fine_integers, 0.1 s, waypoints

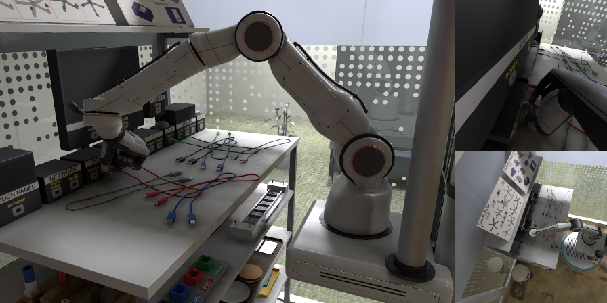R 762 46 16, 44 -6 -90, -11 -99 1, 0, tips 22 52 154, 26 78 157, 10 64 89, -14 61 79, -32 60 72. Base. Camera 2 883 415, 39 -87 -30, -91 -41 -1
76199,4643,1610,30203,-1588,7090,0,2240,5214,15417,2611,7798,15715,955,6413,8865,-1429,6072,7919,-3158,5956,7191,0,0,0

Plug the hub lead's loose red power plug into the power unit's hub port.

76975,4549,1560,30118,-1623,7754,0,2947,8053,13741,3206,5075,13799,952,6414,8851,-1447,6102,7882,-3106,5953,7190,25,-26,-2
